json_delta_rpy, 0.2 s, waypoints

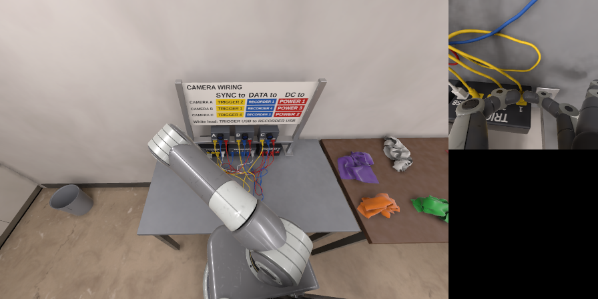R 699 200 46, 47 -15 -87, 17 98 -7, 3, tips 0 -17 160, 30 125 157, 0 9 161, -30 124 158. Base. Camera 14 146 984, 61 -9 -79, -14 -99 0

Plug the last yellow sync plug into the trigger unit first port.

{"arm": {"position": {"x": 2.6, "y": -0.2, "z": -0.2}, "rotation": {"roll": 0.1, "pitch": 0.0, "yaw": 0.0}, "grip": 0.00, "thumb": {"thumb_x": 0.0, "thumb_y": 20.5, "thumb_z": -14.4}, "index": {"index_x": 0.0, "index_y": 1.0, "index_z": -1.0}, "middle": {"middle_x": 0.0, "middle_y": -29.8, "middle_z": -23.2}, "ring": {"ring_x": 0.0, "ring_y": 2.3, "ring_z": -2.3}}, "base": {"forward": 0.1, "left": 0.0, "turn_left": 0.0}}
